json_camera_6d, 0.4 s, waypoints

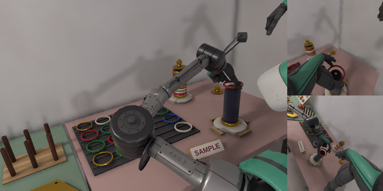R 457 -200 692, 10 91 41, -81 -17 56, 96, tips 15 -12 123, 21 106 124, 4 106 125, -13 107 122, -28 104 102. L 327 -49 807, 66 65 39, 6 47 -88, 67, tips 18 -11 126, 24 -97 125, 3 -88 125, -10 -41 66, -21 -39 59. Base. Camera 507, -9 -91 -41
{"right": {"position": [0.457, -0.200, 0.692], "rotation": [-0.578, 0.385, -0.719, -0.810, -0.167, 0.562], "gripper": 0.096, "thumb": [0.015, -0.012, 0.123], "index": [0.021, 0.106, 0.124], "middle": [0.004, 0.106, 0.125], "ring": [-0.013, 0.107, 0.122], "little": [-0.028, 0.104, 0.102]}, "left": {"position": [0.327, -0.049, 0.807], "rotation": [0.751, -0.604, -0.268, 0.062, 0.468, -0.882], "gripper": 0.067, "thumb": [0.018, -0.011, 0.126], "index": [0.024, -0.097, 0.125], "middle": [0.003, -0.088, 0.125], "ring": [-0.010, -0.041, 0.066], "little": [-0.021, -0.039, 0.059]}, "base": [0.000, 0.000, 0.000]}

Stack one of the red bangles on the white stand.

{"right": {"position": [0.457, -0.200, 0.692], "rotation": [-0.578, 0.386, -0.719, -0.810, -0.167, 0.562], "gripper": 0.096, "thumb": [0.015, -0.012, 0.123], "index": [0.021, 0.106, 0.124], "middle": [0.004, 0.106, 0.125], "ring": [-0.013, 0.107, 0.122], "little": [-0.028, 0.104, 0.102]}, "left": {"position": [0.334, 0.031, 0.842], "rotation": [0.750, -0.605, -0.267, 0.062, 0.467, -0.882], "gripper": 0.052, "thumb": [0.018, -0.018, 0.126], "index": [0.024, -0.097, 0.125], "middle": [0.003, -0.083, 0.125], "ring": [-0.010, -0.041, 0.066], "little": [-0.021, -0.039, 0.059]}, "base": [0.000, 0.000, 0.000]}
